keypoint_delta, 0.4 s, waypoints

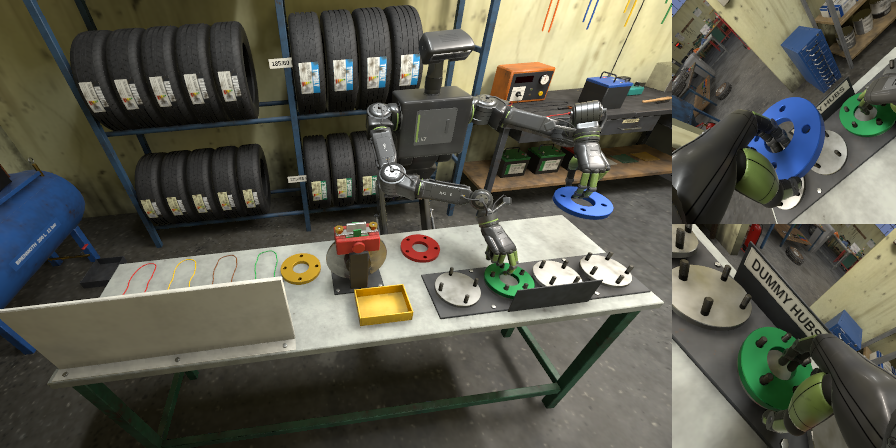R 497 759 728, 3 100 -7, 41 -8 -91, 61, tips 15 9 124, 24 85 125, 6 85 125, -10 41 64, -22 40 58. L 693 533 805, 0 100 -4, 6 4 100, 37, tips 15 -21 124, 23 -73 125, 6 -73 125, -10 -43 56, -22 -42 51. Base. Camera 820, -3 62 79, 100 5 0

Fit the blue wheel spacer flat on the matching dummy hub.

R449463499494497515498504506t500500500i500500500m500500500r500499502l500499502 L504590472503500480493499510t502471492i499516496m499515494r500500500l500500500 B500500500
